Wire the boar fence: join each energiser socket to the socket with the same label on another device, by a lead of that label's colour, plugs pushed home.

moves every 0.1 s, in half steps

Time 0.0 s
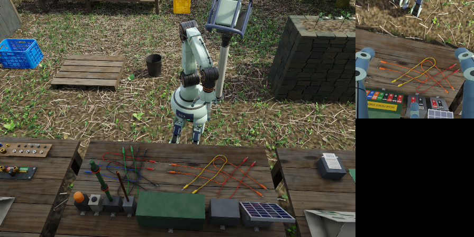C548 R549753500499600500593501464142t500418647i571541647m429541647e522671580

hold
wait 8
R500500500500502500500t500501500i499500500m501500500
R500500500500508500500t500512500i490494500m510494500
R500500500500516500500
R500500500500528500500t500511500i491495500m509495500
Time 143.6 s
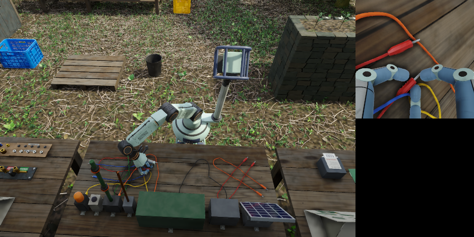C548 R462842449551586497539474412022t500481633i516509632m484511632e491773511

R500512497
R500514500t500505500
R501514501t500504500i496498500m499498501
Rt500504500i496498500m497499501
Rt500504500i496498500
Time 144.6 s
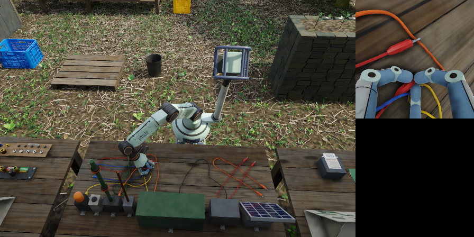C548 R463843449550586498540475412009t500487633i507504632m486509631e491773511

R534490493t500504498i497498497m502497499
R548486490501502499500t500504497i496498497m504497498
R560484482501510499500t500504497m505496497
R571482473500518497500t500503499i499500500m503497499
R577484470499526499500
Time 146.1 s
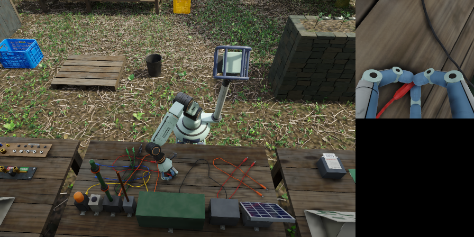C548 R501843436547586479504475403007t500489633i505503630m486510632e515757518

Rt500494500i504503500m495503500
R500500500t500489500i512507501m490505500
Ri512506502m492503501
Rt500491500i510505502m493502500
Rm495500501
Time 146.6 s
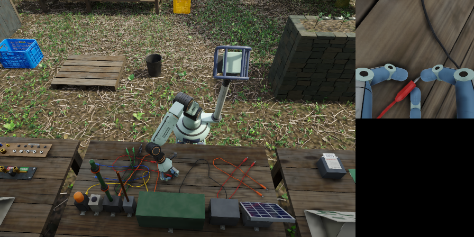C548 R501843436547586479504475403030t500478632i517510632m478514632e515757518

Rt500496501m495500501
hold
Rt500500501m502498501
R499502501t500501501
R492494503t500502501m503498501
R482486505t500501500m500499500
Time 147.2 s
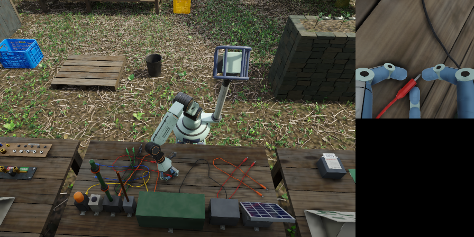C548 R499842437547586479504475403030t500478633i519511632m479513633e515757518

R465480511t500503499i497498498m503498498
R451480515t500505497i494496496m506496496
R450484516t500500499i499499500m502499500
R457488514t500498501i503502502
R476494508
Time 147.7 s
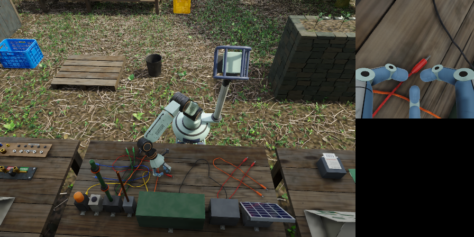C548 R488837440547586479504475403026t500479632i517510632m481511632e510758518

R492498503i503502501
hold
hold
R511502494t500501500i499499500m501500500
R522504488500498500500t500504498i496497498m504498498
R529508483500496500500t500501500i499499500m501500500
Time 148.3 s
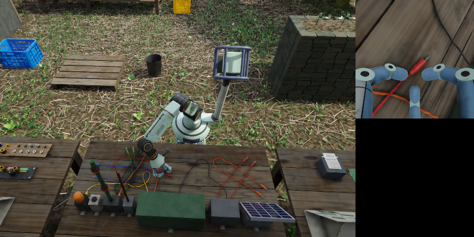C548 R490838439547586480504475403026t500479632i518510632m482511632e511758518

R528514485500494500500t500503499i496498498m503498498
R519520491t500502501i499500501m501499501
R508520497t500501499i498499499m502499499
R503518500t500501501i500500502m501499502
R501516499t500501499i498499499m502499499
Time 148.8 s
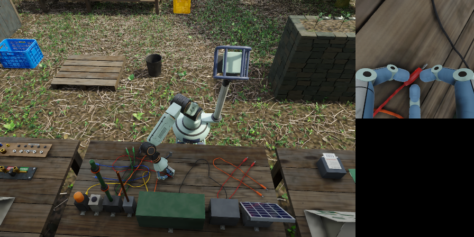C548 R494842437548586481507475404020t500482632i515509632m484509631e511759516

R500514500t500503501i497498501m502499501
R500514500t500504501i496498501m504498501
R500514497i497498501m503498501
R500516497t500504501i501500500m501499500
R500516497t500499500i499500500
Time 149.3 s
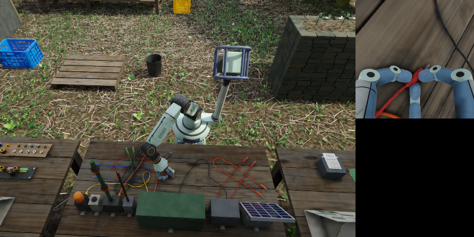C548 R494843437547586481507475403014t500486632i514508632m487508633e511759516

Rt500501499i496498498m503498498
Rt500502498i495497497m505496497
Rt500502499i495497498
R500504497m504497498
R500494497
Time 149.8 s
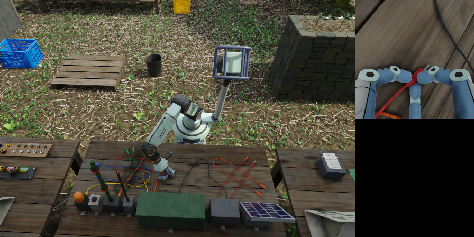C548 R494843437547586481507475403011t500486631i511506630m488507632e511759516

R501484499t500503499i499499501m504497497
R501476499t500504498i499500501m505496497
R500468500
R500464500m505495496
R500466500i499499500
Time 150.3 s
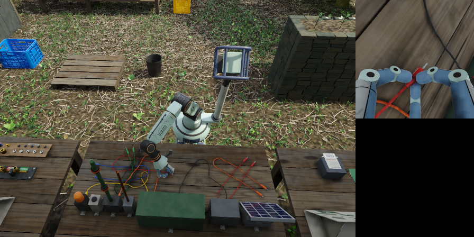C548 R494835437547586481507475404010t500486632i510506631m489508632e512758517

R500472500t500504497
R500484500
hold
Rm504494495
hold
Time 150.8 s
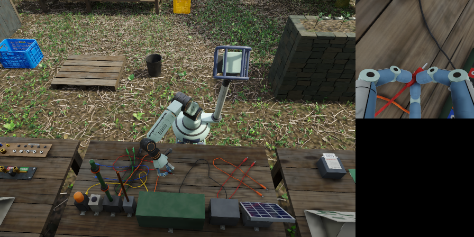C548 R494832437548586481507475404010t500486632i510505631m489507632e513757518

R503498500t500505497m505493495
R513482495497506500500
R526464489497512500500
R547460484493524499500t500506496
R566468476490538499500m506493494
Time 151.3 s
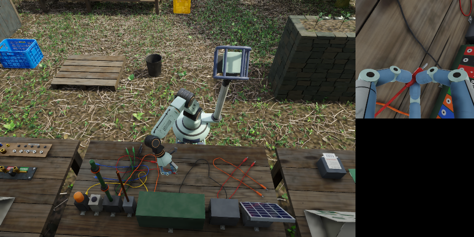C548 R502826434545585471493471405010t500486632i510505631m489507632e517753522

R585474470489546498500i499499500m506492494
R601482465487548499500t500507495i498498499m507491493
R610492460486548501500t500508494i497497498m508491492
R613498460487548502500m509491492
R600504462490542502500i497498499
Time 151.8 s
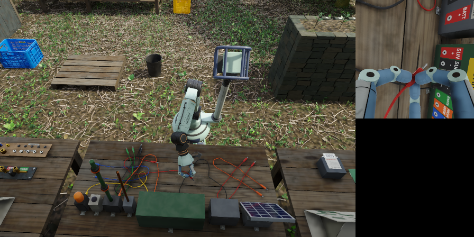C548 R530823424525580446454461420009t500486632i509504629m488507632e532744537

R588508464490536502500i498499500
R571508470493528502500
R558508475494522503500i499500501m509490491
R547508478496520502500t500507495i501501502m508491492
R542508481494518500500i503502503m506492494
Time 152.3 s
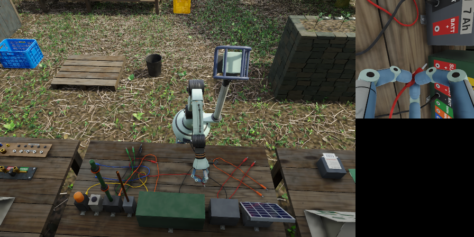C548 R546825417509577437438455436009t500486632i509504630m488507632e535744537

R535508483494516500500
R532508483496514502500
R532508483497516503500i501500501
R533510482497516503500
R533512479496518502500
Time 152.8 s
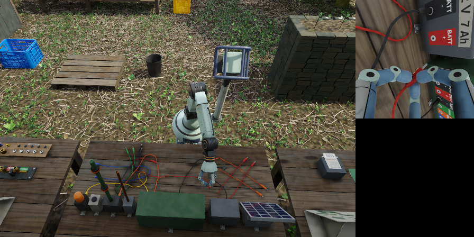C548 R554827413500575434431452445010t500486632i511506632m488507632e537746532

R534514477496520502500
R533516476496522504500
R531516472496524504500
R530520468494524503500t500505497i494497496m507496495
R527524465494520503500
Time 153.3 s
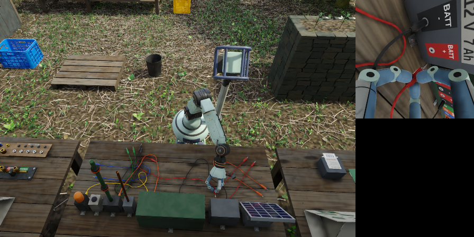C548 R564832405482572433423448464010t500486632i510505631m489507632e544752522

R517522470497514503500t500506497m508495495
R506516479m507495495
R500508489
Ri498499500m507494495
hold
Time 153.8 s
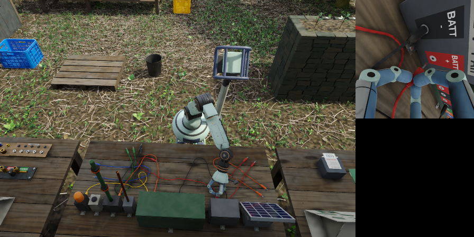C548 R565835401479571433422447468006t500487632i506503628m489508633e547756516

hold
hold
hold
hold
R500498492503508500500
R498496485508514500500
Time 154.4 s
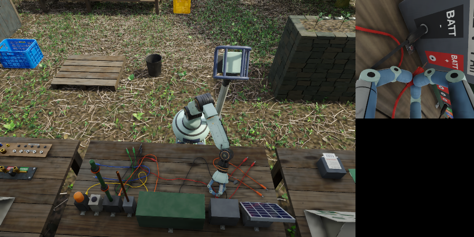C548 R565835400477572434421447469006t500487632i506503627m490508633e547756515

R499496483508512500500
R500496489506508500500
R500498494503506500500
hold
hold
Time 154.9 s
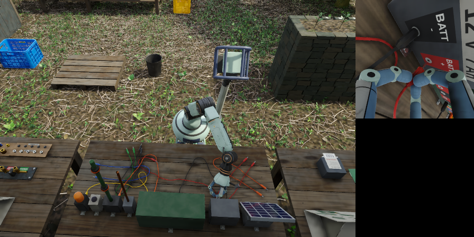C548 R565834398473575440419448472006t500487633i506503627m490508633e549760512

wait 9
R501500499
R501498496503502500500
R501498493
R498500493
R497502494
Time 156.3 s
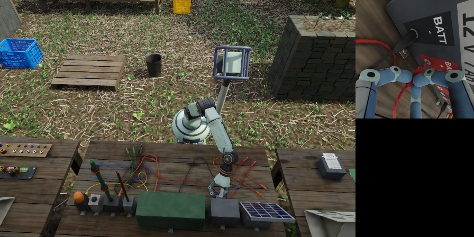C548 R565834397472576441419449472006t500487633i506503627m490508633e550761510

R497502494
R500500494
R501498496
R501500496
hold
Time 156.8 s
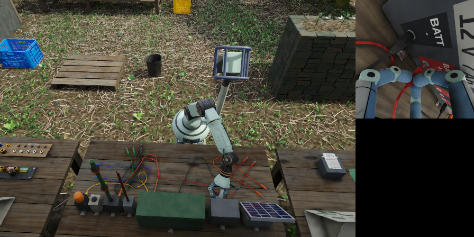C548 R565834396472576441419449473006t500487633i505503627m490508633e550762510

hold
R500500500t500507496i498499500m509493493
Rt500508495i497498499m510492492
Rt500506497i499499501m508494494
Rt500507496
Rm508493494
hold
Ri498499500m509493493
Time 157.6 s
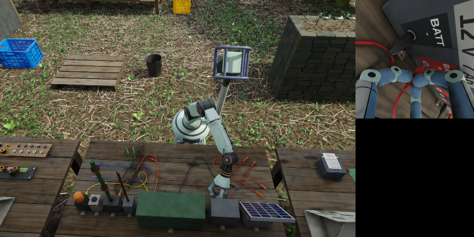C548 R565834396472576441419449473005t500487633i505503627m490508634e550761510

R498500496496500502500t500508495i497499500m510492492
R498500493493500502500i498499500m509492492
R500500492490498502500i497499500m510492492
R500500492489498500500t500509494i497498499m511492491
Rt500510494i497498499m512492491
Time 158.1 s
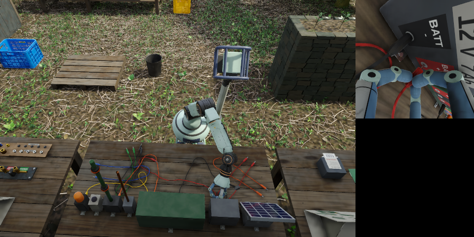C548 R565834395472572436419446475004t500487633i503502627m489508634e550761510

R500500494497500500500
hold
hold
hold
hold
hold
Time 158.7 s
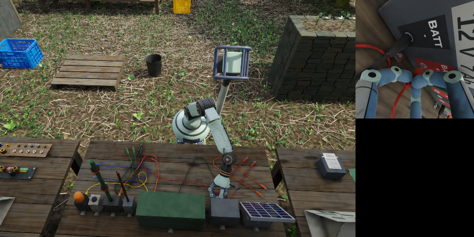C548 R565834394472571435420446475004t500487634i503502626m490508634e550761510

R498498496
hold
R498498496496500502500
R498498493492498503500
R498498493490498502500
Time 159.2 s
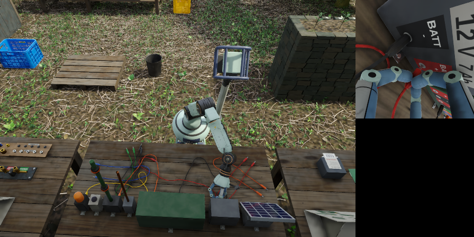C548 R564834394472568432420444477003t500487634i502502626m490508634e550760511

R500498492489498500500
hold
hold
R500500497499500501500
hold
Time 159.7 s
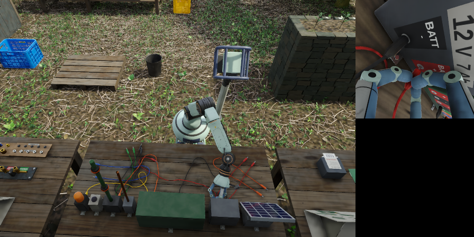C548 R565833393472565429421443478003t500487634i502502625m490508634e549760511

hold
R500500500
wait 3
Rt500510493i498498501m512490490
Rt500509494i500499502m510491491
R500500497t500503496i505503504m504495495
Rt500498498i511506506m498499497
Rt500496499i513507507m496500499
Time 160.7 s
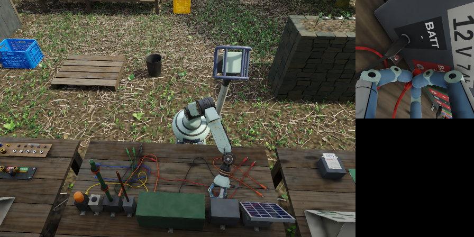C548 R565833393472565429421443478006t500486633i505503628m489508633e549760511

Rt500496499i511506505m495500499
Ri505503502
Rt500498499
Rt500498500i503501501
R500500503497498500500m501500500
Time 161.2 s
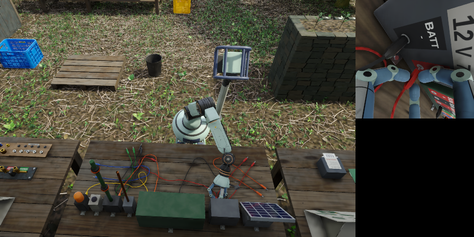C548 R565833393472565429421443478018t500482632i513508632m485508632e549760511

R500502508494494500500t500499501m501500500
R499504518492490500500i502501501
R500506527487484502500t500501500i500500501
R500506527486484501500i499500500
R501506520489486500500m501500500
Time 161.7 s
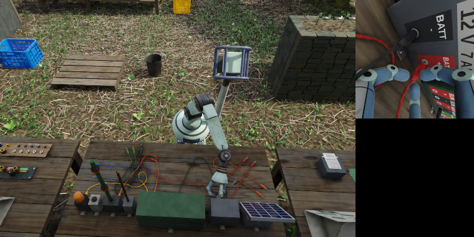C548 R565834398480558421423440476019t500482632i516509633m485508632e547755517

R502504513494492500500t500505500i495497499m504498500
R502502507
Rt500505500i495497500m504497500
Rt500504500i496498500m504497500
R500500497t500504500i496498500m504497500
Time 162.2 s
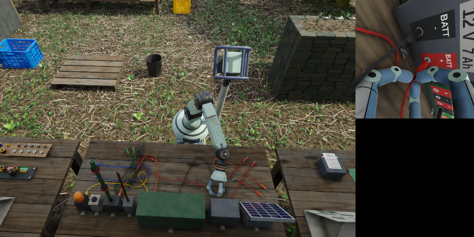C548 R565835400483556419424440474008t500488632i510506633m490506633e546754518

Rt500504500i496498500m505498500
R500500497t500504500i496498500m505498500
R500500494t500505500i501500500m505498500
R500498489t500503500i501501500m501500499
R499498483t500506496i492496495m508495494
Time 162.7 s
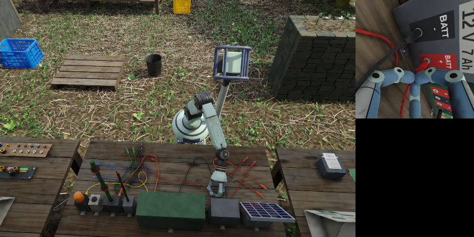C548 R565834399483556419424440474001t500491634i508504633m492505634e546754518

R498498479t500510492i486492489m515491488
R496500475t500513489i482490485m519489483
R496500472t500511492i487492489m515492488
R495502470t500508495i491494493m512494492
R495502476t500506498i495496497m509496496
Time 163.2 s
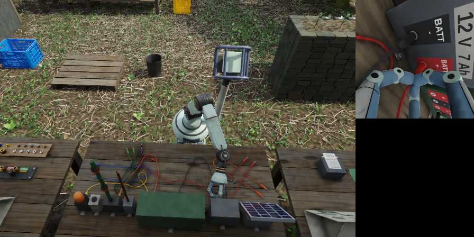C548 R565834396483556419424440474000t500491631i504502630m493503631e546756516

Rt500504499i497498499m506498498
hold
hold
R498504485i498499500m506498499
R498504490t500502500i501501500m503500500
R498504493t500497501i507504502m498503501
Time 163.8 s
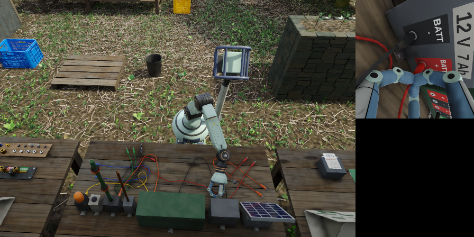C548 R565834396483556419424440474000t500490631i504502630m492503631e546756516

R498502496t500494501i510506502m495505501
R500496500t500491501i512507502m492506501
R502490504500500500500i507504501m493505501
R501482514501498499500t500492501i507504501m492504501
R495478523504496498500t500496500m495503500
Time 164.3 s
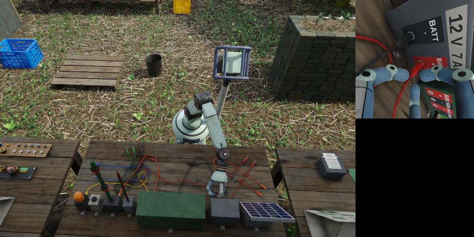C548 R565831398484556419424440473024t500480633i516509633m483510633e546754518

R486476530508492500500t500497500m497502500
R477478533513490498500
R470480532514488497500
R469482528514488497500
R468484525515488498500
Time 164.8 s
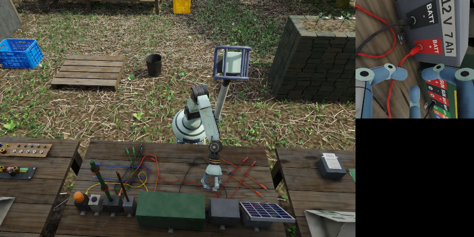C548 R558826406493566425427446459028t500478633i519511633m481511632e540748528

R468488525514488499500
R468490525513488498500
R468490525513490498500
R464490527511490500500
R459490530513488501500
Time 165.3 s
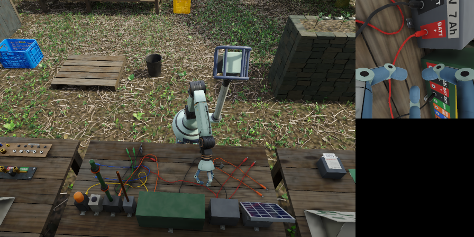C548 R548823413501574433431451446028t500478633i519511633m481511632e536745535

R452490534514486499500
R445490536514486499500
R432490544516484501500
R423492551516482501500
R409492557516480501500
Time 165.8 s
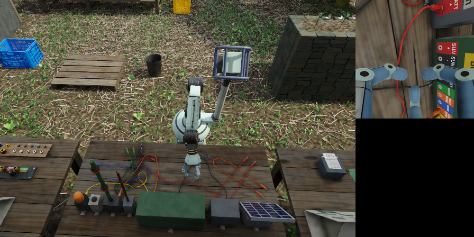C548 R530821425510582444441460430028t500478633i519511633m481511632e534742542

R398494563517478502500
R392498567514476502500
R392502567513478501500
R391506565513478501500
R388508565510478501500
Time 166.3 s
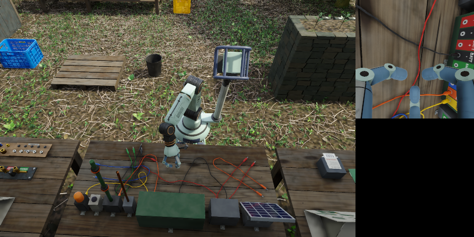C548 R504821441520588456456468416028t500478633i519511633m481511632e532742542

R389514564507476501500
R388518565506476500500
R388524562506474497500
R391528560504472496500
R399536556504472493500
